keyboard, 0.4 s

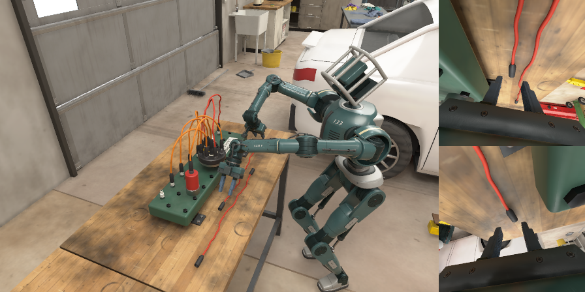R 212 918 1589, 32 83 46, -83 1 56, 39. L 7 919 1097, -28 83 -48, 85 -2 -53, 39. Base. Camera 990, -1 53 85, 100 2 0

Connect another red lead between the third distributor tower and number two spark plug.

R> d1 f3 w2 k1 j1 L> a2 f3 s2 x3
